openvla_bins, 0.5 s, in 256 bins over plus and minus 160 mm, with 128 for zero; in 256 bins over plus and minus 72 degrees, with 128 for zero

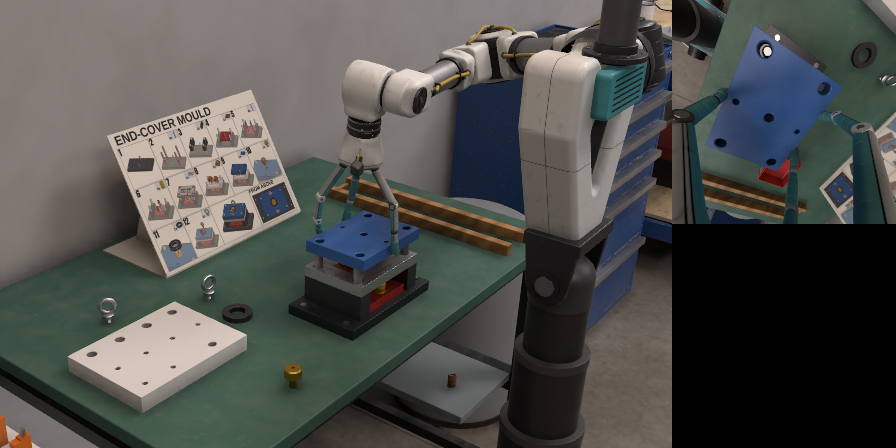R 31 14 1743, -8 87 49, -80 -35 49, 125, tips 0 -94 197, 37 43 204, -37 42 204. Base. Camera 1735, 3 -91 -42

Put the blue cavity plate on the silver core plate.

128 132 130 128 128 128 161 129 129 128 129 127 128 127 128 128 128 128 128
